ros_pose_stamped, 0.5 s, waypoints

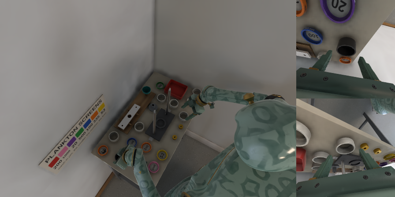R 450 -198 54, 22 48 -85, -91 42 0, 74. L 446 258 60, 48 22 -85, -41 91 0, 74. Base. Camera 116 291 1051, 46 -30 -83, -57 -82 -1
right_pose: {position: {x: 0.4502, y: -0.1982, z: 0.0539}, orientation: {x: -0.517, y: 0.810, z: 0.150, w: 0.233}}
right_gripper: {position: 0.0740}
left_pose: {position: {x: 0.4463, y: 0.2576, z: 0.0601}, orientation: {x: -0.198, y: 0.940, z: 0.059, w: 0.270}}
left_gripper: {position: 0.0740}
base: {forward: 0.0000, left: 0.0000, turn_left: 0.000}

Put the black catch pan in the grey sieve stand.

right_pose: {position: {x: 0.4467, y: -0.1961, z: 0.0514}, orientation: {x: -0.520, y: 0.808, z: 0.151, w: 0.232}}
left_pose: {position: {x: 0.4462, y: 0.2573, z: 0.0578}, orientation: {x: -0.198, y: 0.940, z: 0.059, w: 0.270}}
base: {forward: -0.0001, left: 0.0001, turn_left: 0.000}
